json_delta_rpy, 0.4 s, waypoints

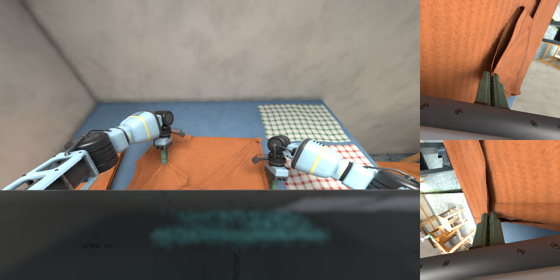R 280 -270 830, -66 4 -75, 75 -2 -66, 3. L 421 219 840, -66 3 -75, -75 1 66, 3. Base. Head 0 52. Camera 81 0 1438, 62 0 -78, 0 -100 0

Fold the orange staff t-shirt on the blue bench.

{"right": {"position": {"x": 3.2, "y": -1.0, "z": -2.2}, "rotation": {"roll": -0.2, "pitch": 1.3, "yaw": 0.0}, "grip": 0.05}, "left": {"position": {"x": 9.1, "y": -0.1, "z": -10.1}, "rotation": {"roll": 0.3, "pitch": 0.1, "yaw": 0.0}, "grip": 0.05}, "base": {"forward": 0.1, "left": 0.0, "turn_left": 0.0}, "head": {"pan": -0.1, "tilt": -0.1}}
